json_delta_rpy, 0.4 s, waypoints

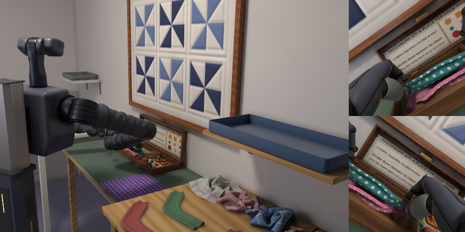R 620 -138 63, 60 -17 -78, 71 -33 62, 0, tips 15 39 123, 17 52 124, 6 45 63, -10 43 56, -22 42 51. L 717 20 63, 44 -44 -78, -64 45 -62, 0, tips 15 -41 123, 16 -55 125, 6 -45 63, -10 -43 56, -22 -42 51. Base. Camera -956 -1141 705, 87 43 -23, 44 -90 1

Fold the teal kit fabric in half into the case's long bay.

{"right": {"position": {"x": -4.0, "y": 2.0, "z": -10.3}, "rotation": {"roll": -0.4, "pitch": -1.4, "yaw": 0.0}, "thumb": {"thumb_x": 0.7, "thumb_y": 11.3, "thumb_z": -4.0}, "index": {"index_x": 1.6, "index_y": -10.7, "index_z": -4.7}, "middle": {"middle_x": 0.0, "middle_y": -0.4, "middle_z": 0.5}, "ring": {"ring_x": -0.2, "ring_y": -0.5, "ring_z": 0.4}, "little": {"little_x": 0.5, "little_y": -0.5, "little_z": 0.2}}, "left": {"position": {"x": -4.2, "y": 2.0, "z": -9.9}, "rotation": {"roll": -1.2, "pitch": -1.3, "yaw": 0.0}, "thumb": {"thumb_x": 1.3, "thumb_y": -11.8, "thumb_z": -4.5}, "index": {"index_x": 2.0, "index_y": 12.2, "index_z": -4.7}, "middle": {"middle_x": -0.1, "middle_y": 0.3, "middle_z": -0.4}, "ring": {"ring_x": -0.5, "ring_y": 0.4, "ring_z": 0.5}, "little": {"little_x": 0.4, "little_y": 0.0, "little_z": 0.0}}}
